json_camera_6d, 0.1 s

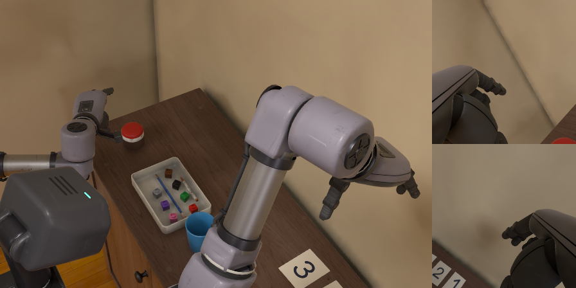R 201 70 859, -2 67 74, 81 -42 40, 96, tips 15 -12 123, 26 105 124, 5 106 125, -16 106 122, -40 102 103. L -278 -81 1533, 9 16 98, 5 99 -16, 72, tips 15 12 123, 26 -105 125, 5 -43 74, -11 -40 66, -27 -38 59. Base. Camera 1257, 2 -68 -73
{"right": {"position": [0.201, 0.070, 0.859], "rotation": [-0.581, -0.613, 0.536, 0.814, -0.420, 0.402], "gripper": 0.096, "thumb": [0.015, -0.012, 0.123], "index": [0.026, 0.105, 0.124], "middle": [0.005, 0.106, 0.125], "ring": [-0.016, 0.106, 0.122], "little": [-0.040, 0.102, 0.103]}, "left": {"position": [-0.278, -0.081, 1.533], "rotation": [0.994, -0.067, -0.082, 0.054, 0.986, -0.160], "gripper": 0.072, "thumb": [0.015, 0.012, 0.123], "index": [0.026, -0.105, 0.125], "middle": [0.005, -0.043, 0.074], "ring": [-0.011, -0.040, 0.066], "little": [-0.027, -0.038, 0.059]}, "base": [0.000, 0.000, 0.000]}

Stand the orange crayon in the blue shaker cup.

{"right": {"position": [0.202, 0.070, 0.859], "rotation": [-0.581, -0.612, 0.536, 0.814, -0.420, 0.401], "gripper": 0.096, "thumb": [0.015, -0.012, 0.123], "index": [0.026, 0.105, 0.124], "middle": [0.005, 0.106, 0.125], "ring": [-0.016, 0.106, 0.122], "little": [-0.040, 0.102, 0.103]}, "left": {"position": [-0.270, -0.068, 1.535], "rotation": [0.990, -0.084, -0.117, 0.055, 0.972, -0.227], "gripper": 0.071, "thumb": [0.015, 0.012, 0.123], "index": [0.026, -0.104, 0.124], "middle": [0.005, -0.043, 0.074], "ring": [-0.011, -0.040, 0.067], "little": [-0.027, -0.038, 0.060]}, "base": [0.000, 0.000, 0.000]}
